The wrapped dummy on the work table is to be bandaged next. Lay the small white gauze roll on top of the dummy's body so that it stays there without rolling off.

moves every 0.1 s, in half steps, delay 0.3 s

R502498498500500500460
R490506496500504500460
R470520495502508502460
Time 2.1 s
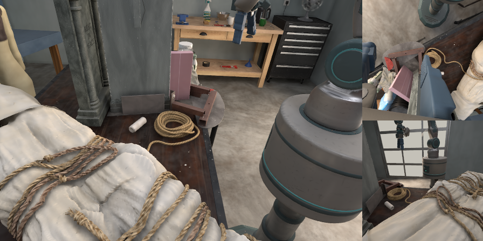C536 R559561467500600500431500428090e608447403

R444536494506512506460
R426548495512518512500
R418554493515522517500
R418554493517522521500
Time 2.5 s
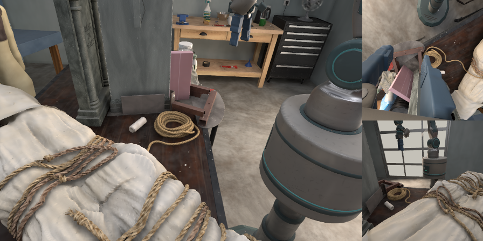C536 R552566467499600501427500431050e604448406

R418554493517524523500
R414556493515524525500
R414558491509526522500
R414558491501526518500
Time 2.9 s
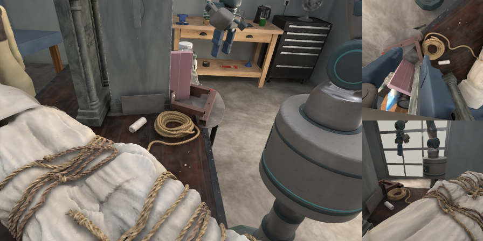C536 R535578466488598514417498444045e595451410

R414558491497526514500
R414560493494528512500
R414560491494528510500
R416560491494528508500
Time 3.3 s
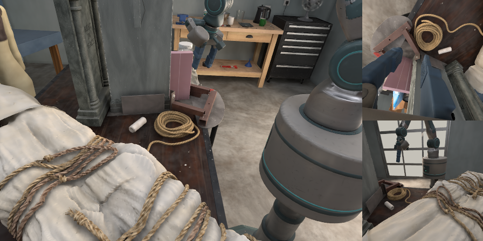C536 R516591465480596520409489461045e580458416

R418562493494530508500
R418562493494532510500
R418564493494532510500
R418564495494530510500
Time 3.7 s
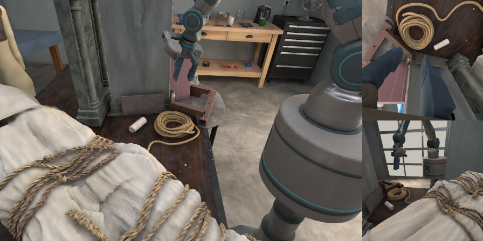C536 R500603464480596520404484479045e567466419

R420566497492532512500
R422568497492532512500
R426570501492532512500
R430572503492534510500
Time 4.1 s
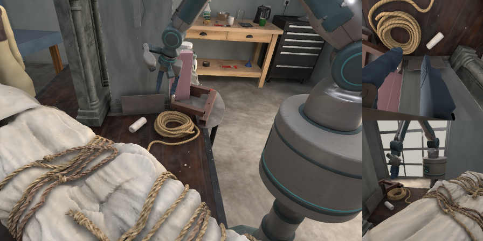C536 R482617463479596521403478503045e552480422

R438570504492534510500
R448568506494530510500
R464558507494524508500
R478544507496520506500
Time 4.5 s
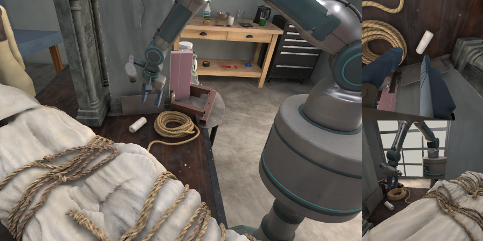C536 R466632463478595520408472528045e539497424

R490526506498512506500
R498510502
R502498502500502502500
hold
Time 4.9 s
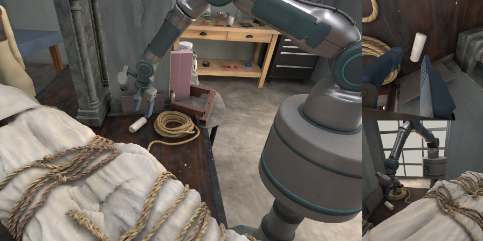C536 R458644464477595521416470545045e533511425

R502496500
R496514502
R488538508
R486556513
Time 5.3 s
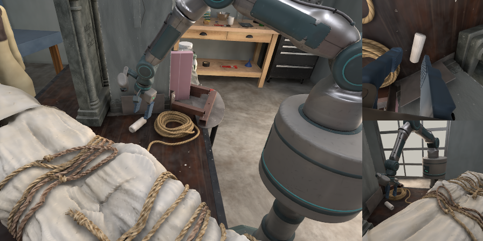C536 R458645464477595521417469546045e532513426

R485560515
R488554512
R492546508500502502500
R494532506
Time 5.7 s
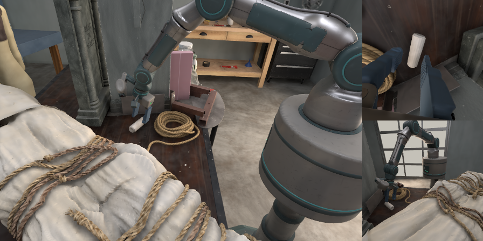C536 R455654466477595521417470546045e530521427

R496522506
R498512504
hold
hold
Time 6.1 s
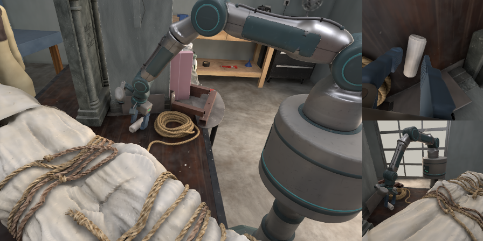C536 R453664468477595521417469547045e528532428

hold
hold
hold
hold
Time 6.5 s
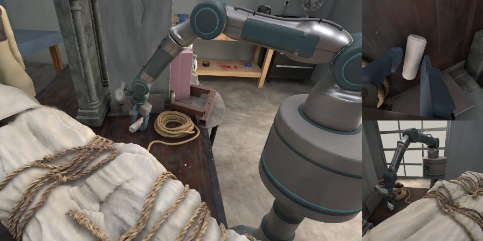C536 R452665469477595521417469547045e528534429

R506494500
hold
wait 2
R504496500500500500480
hold
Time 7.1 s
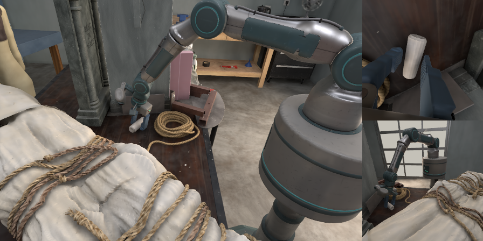C536 R453665469476595521417469547045e528534429

hold
R502498500
R504494500
R508476496
R512450490500498500500
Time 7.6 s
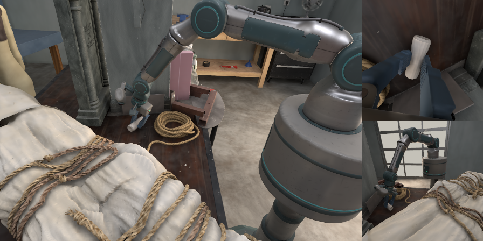C536 R453664469476595521417469547026e528534429

R511428476502492500500
R513416465502488498500
R510420458502486498500
R506436460500486498500
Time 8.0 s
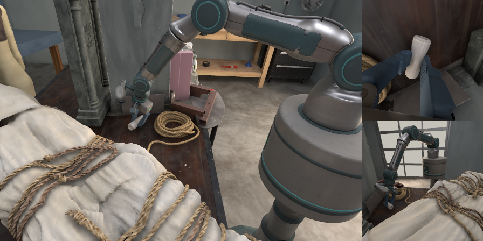C536 R453660468476595521417469546026e529528428

R505464474500492498500
R504486492
hold
hold
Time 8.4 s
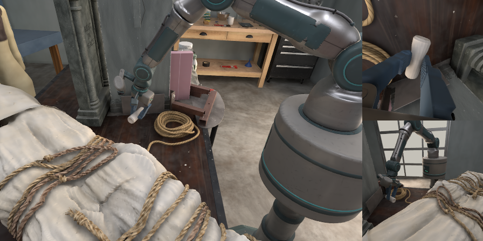C536 R455644460475595520413469537026e531513423

R503470474500492500500
R504442446500484502500
R503424426500478502500
R503424420498476500500
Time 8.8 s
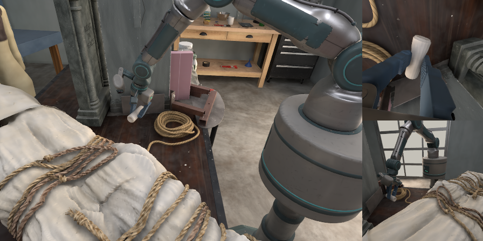C536 R455643459475595520412470537026e531512423

R499426416498474500500
R498430412498474500500
R500434410498474498500
R498436406498472498500
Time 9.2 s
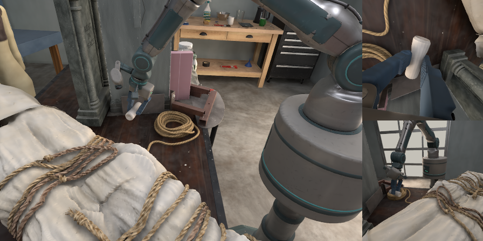C536 R455628443471595515408469521026e536495413

R498442404500472498500
R498444402500472498500
R498448400498470500500
R496448400498470500500
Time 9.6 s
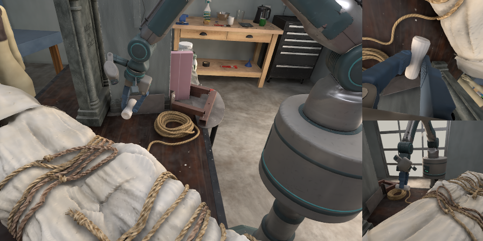C536 R454616426470595509405469505026e540487405

R498452398498470500500
R498456396498470500500
R498462394496468500500
R496466392496468500500
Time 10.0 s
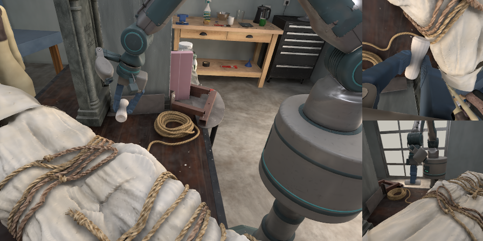C536 R453605405469595503406469485026e544480395

R498470392498470500500
R498474390498470500500
R498480390498468502500
R498486390500468502500
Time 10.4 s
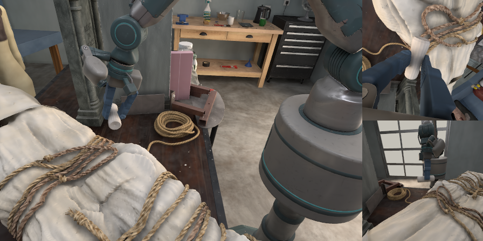C536 R452597382469595495412469464026e546476387

R498492390500470502500
R498500390500472502500
R498510400502474502500
R499518414502476502500
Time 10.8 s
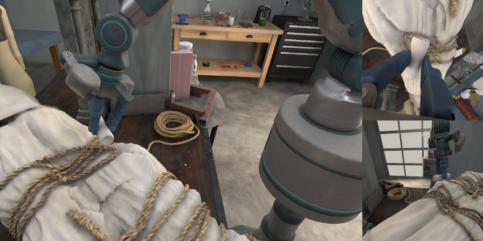C536 R450593355471595487424469443026e546478375

R498522438500482502500
R498522462500488502500
R501512484
hold
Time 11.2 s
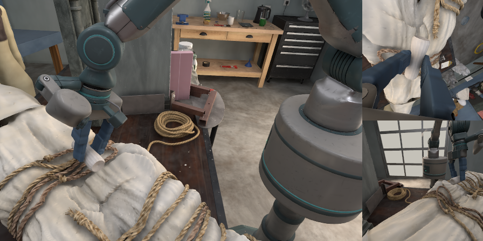C536 R449596337472595484435469431026e544482368

R504496500498500500500
hold
hold
R502520492
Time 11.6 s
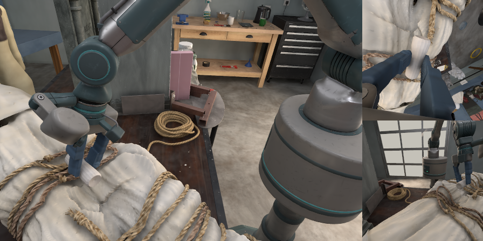C536 R449599332472595483439469427026e542484365

R501542484
R499554484
R496552488
R496546492
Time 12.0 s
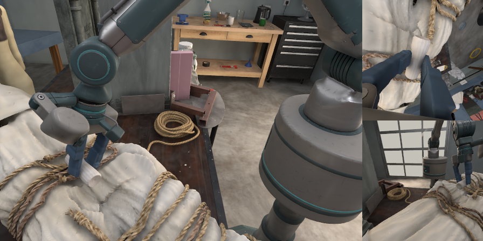C536 R449601331473595482439469427026e542486365

R498536494
R498524496
R500516498
R502506500
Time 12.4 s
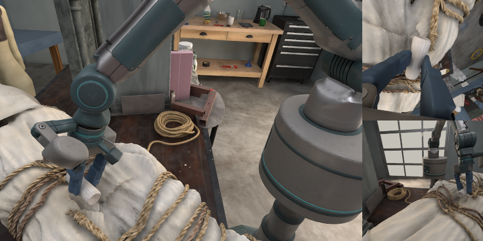C536 R447613328473595482439469427026e537493362

hold
hold
hold
R502498500500500500515
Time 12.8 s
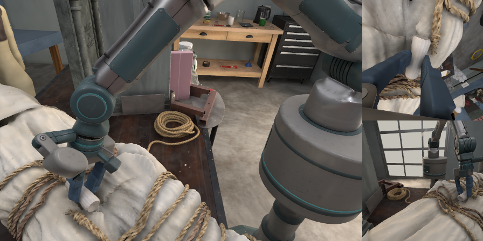C536 R446617328473595482439469427026e535496361

hold
hold
hold
hold
hold
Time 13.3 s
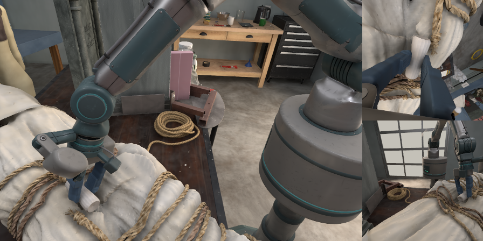C536 R446617328473595482439469427033e535496362

R506488502
R508472504
R512452506
R518432509
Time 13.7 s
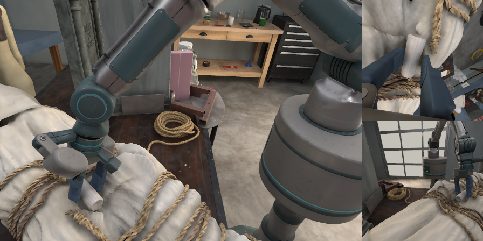C536 R446617328473595482439469427041e535496362

R520416511
R523408513
R522412511
R518424509
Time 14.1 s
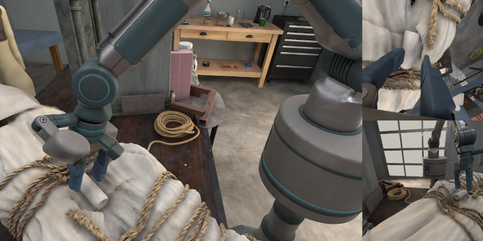C536 R449606329472594482439469427041e539490363

R512448508
R508476504
hold
hold
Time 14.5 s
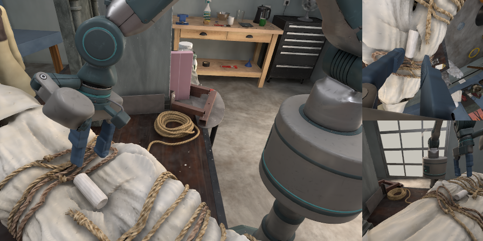C536 R452589332472594482439468427041e547479366

hold
hold
hold
R504496500
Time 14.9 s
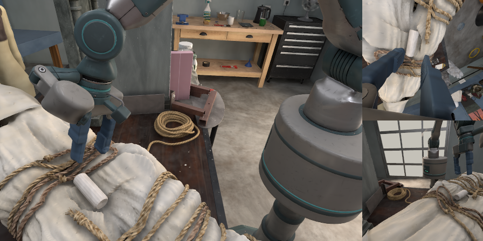C536 R453588332473595482439469427041e548477366

hold
hold
hold
hold
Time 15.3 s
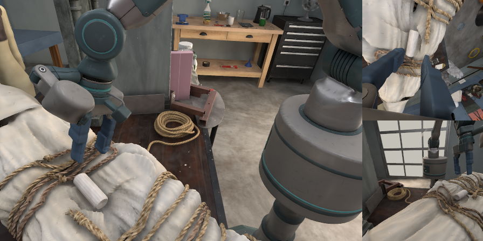C536 R453588332473595482439469427041e549477366

hold
hold
hold
hold
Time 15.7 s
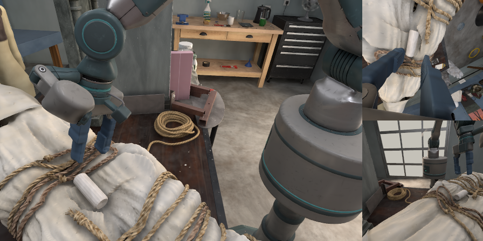C536 R453588332473595482439469427041e549477366

done
